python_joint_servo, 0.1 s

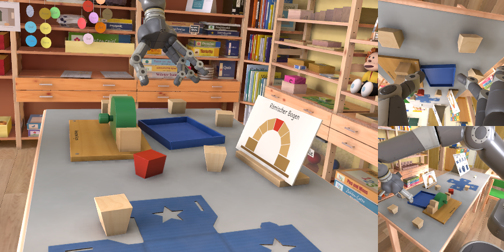R joints -40 49 2 63 -58 102 6, 604 327 854, 8 -48 -87, 98 18 -1, 74, tips 0 -50 176, 30 122 160, 0 47 178, -30 124 157. Torso joints 597. Base. Camera 455 -793 1041, 20 94 -28, 98 -19 7
arm.servo_j([-0.704, 0.852, 0.033, 1.107, -1.005, 1.788, 0.100])
arm.gripper.move(0.074)
arm.move_thumb(0.000, -0.050, 0.176)
arm.move_index(0.030, 0.122, 0.160)
arm.move_middle(0.000, 0.047, 0.178)
arm.move_ring(-0.030, 0.124, 0.157)
torso.move(0.597)
base.move(0.000, 0.000, 0.000)

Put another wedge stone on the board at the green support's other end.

arm.servo_j([-0.693, 0.966, 0.035, 0.908, -0.995, 1.834, 0.021])
arm.move_index(0.030, 0.125, 0.156)
arm.move_middle(0.000, 0.048, 0.178)
arm.move_ring(-0.030, 0.124, 0.158)
